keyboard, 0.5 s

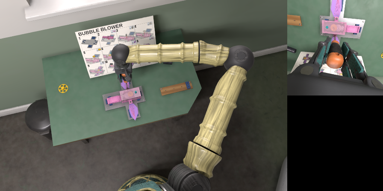R -98 1195 548, 0 100 0, -100 0 -4, 30. Base. Camera 2141, 0 94 35, 100 0 0

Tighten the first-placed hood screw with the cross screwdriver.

> d3 s1 e56 x10
